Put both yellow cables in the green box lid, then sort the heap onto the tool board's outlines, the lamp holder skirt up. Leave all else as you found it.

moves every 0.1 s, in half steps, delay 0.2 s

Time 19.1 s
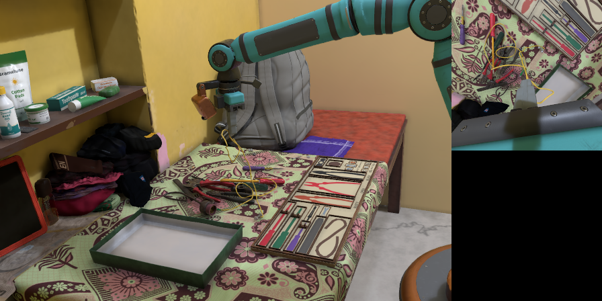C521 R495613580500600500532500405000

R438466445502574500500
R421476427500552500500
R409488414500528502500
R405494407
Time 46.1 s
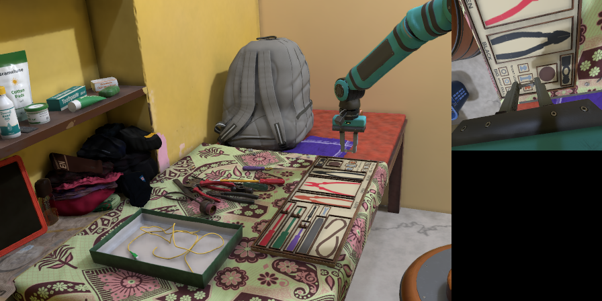C521 R600664644500600500410500543032

hold
hold
hold
hold
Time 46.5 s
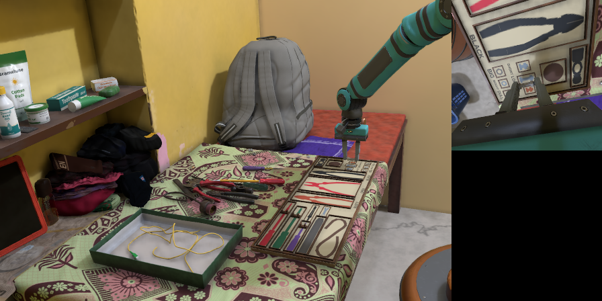C521 R602671645500600500410500544032

R502506499
R502512499
R502516499
R500516500
R500514500
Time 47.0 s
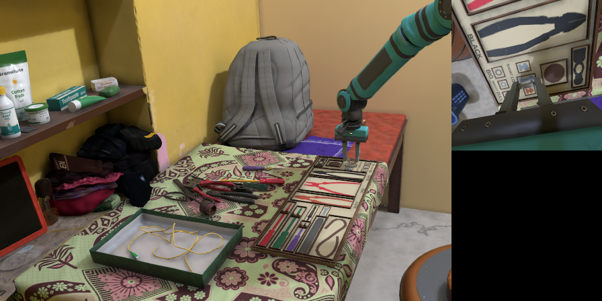C521 R602672645500600500410500544032

R502512499498500501500
R502508499
hold
hold
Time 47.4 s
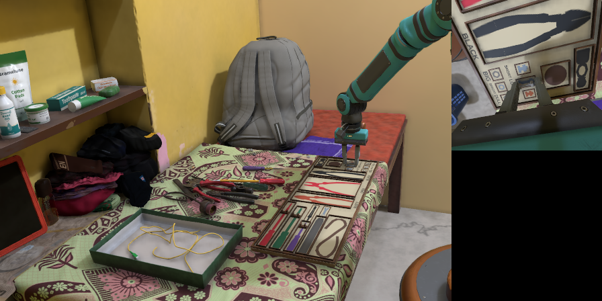C521 R602675645500600500410500544032

hold
R502498499500500500507
hold
R502494499
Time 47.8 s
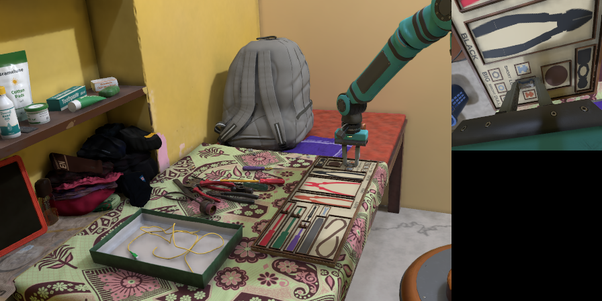C521 R602675645500600500410500544039

R502474499
R498448501
R483416511501490502500
R461398524501478502500
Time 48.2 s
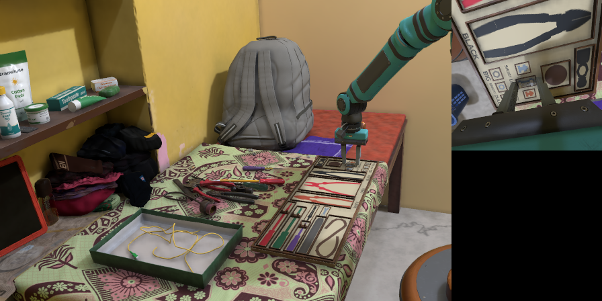C521 R602674645500600499410501544039

R422414544500456500500
R388442564500438500497
R363476580500424500500
R353490587500418500500
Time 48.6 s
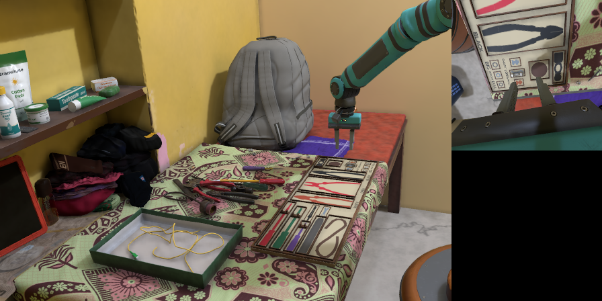C521 R591658651500600500403500526036

R351496587500418502500
R349498587500418502500
R348498587502418502500
R350500586502416502496
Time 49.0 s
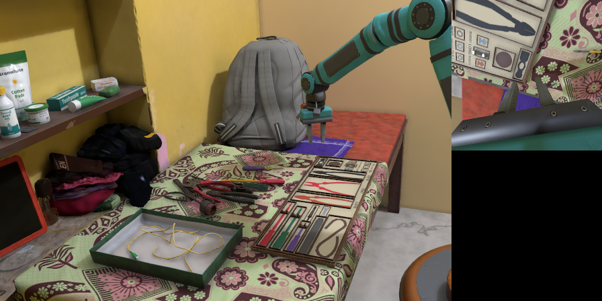C521 R570657664501600499401501486036

R349500587501416503500
R349500586499416502500
R349498587499416502500
R353502584500418503500
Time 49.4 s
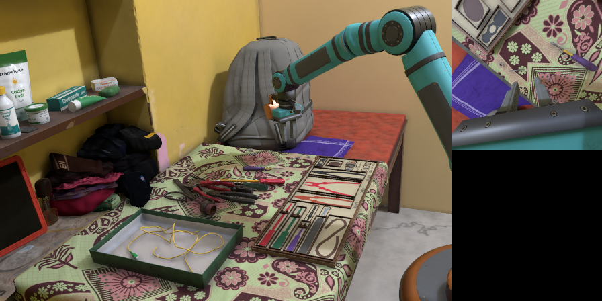C521 R542657680501600500422500437032

R369520578501426501500
R390540564501438502500
R427556542501460502500
R462556523501478502500
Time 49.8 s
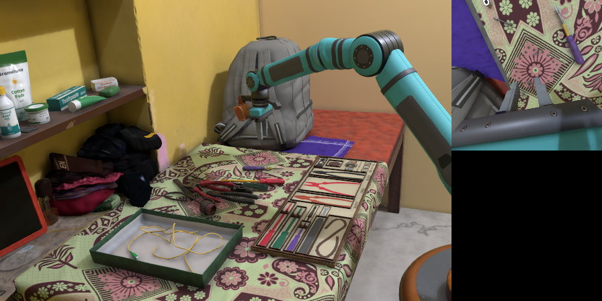C521 R519660693501600500456500410032

R486538508
hold
R500504500
hold
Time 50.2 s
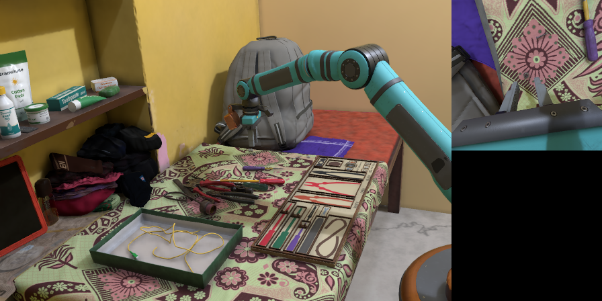C521 R514668696500600500465500406032

hold
hold
R502508499500494500497
R504520499500488500500
R504536499500484500497
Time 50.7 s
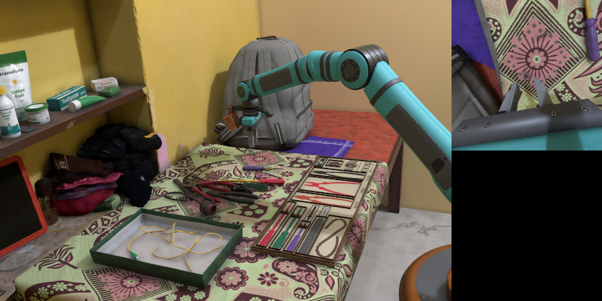C521 R514668696500600500465500406030

R503544501500486500500
R503544501500490500496
R502536499
R502522499
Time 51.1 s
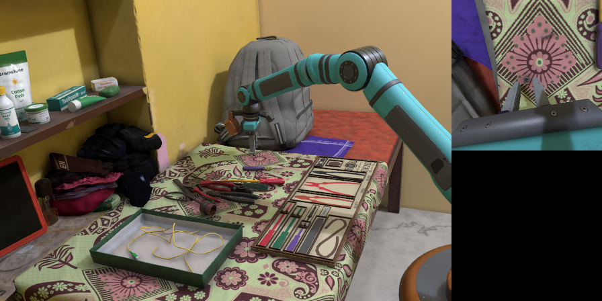C521 R515674696500600500472500404022

R501510498501500502500
hold
hold
R502496499
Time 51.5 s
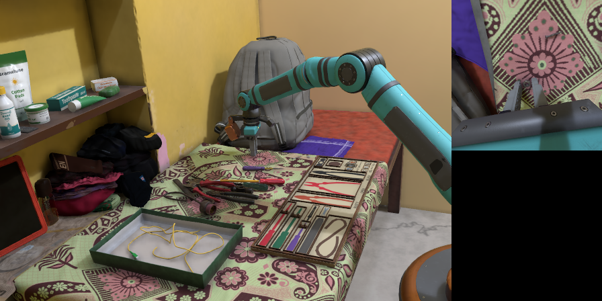C521 R515679696500600500474500404022

R502496499500500500497
hold
R502496499500500500497
hold
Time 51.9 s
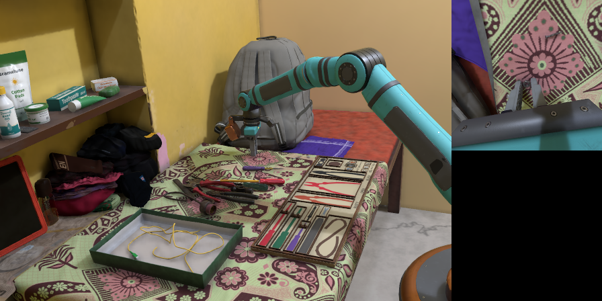C521 R515679696500600500473500404019

R502496499500500500497
hold
R502496499500500500497
hold
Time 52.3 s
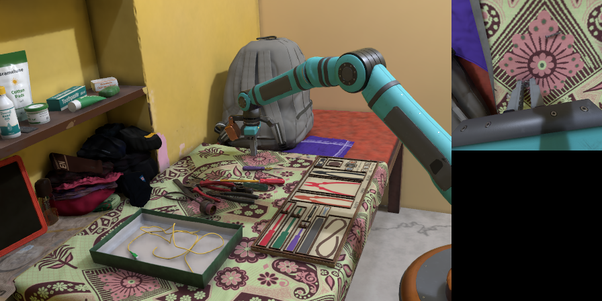C521 R515678697500600500473500404013

R501494498
R501482498
R501464498
R502442499
R502430499
R502434499
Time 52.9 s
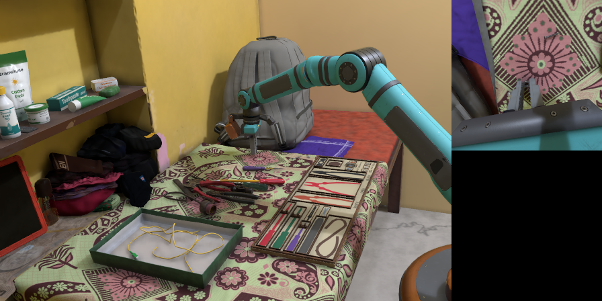C521 R515676696500600500473500404013

R500444500
R502464499
hold
hold
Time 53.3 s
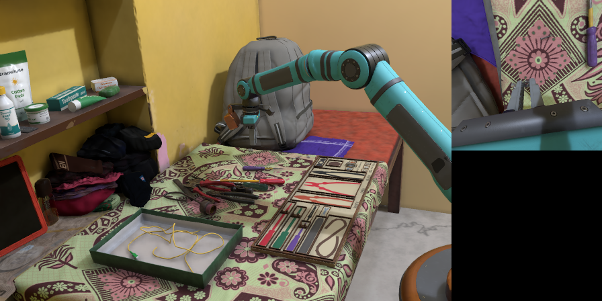C521 R515666696500600500473500404013

hold
hold
R503474497
R511454493500496500500
R543448469500482500500
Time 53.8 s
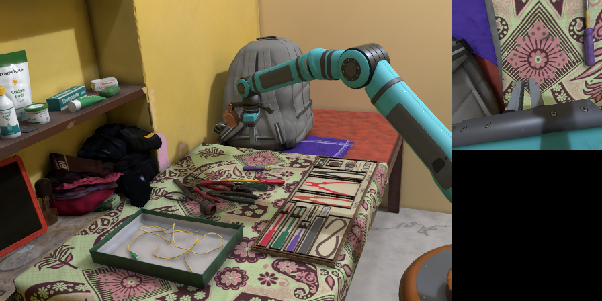C521 R515665696500600500473500404013

R582460445500466500500
R617476422500454500500
R638488411500446500500
R646494404500442500500
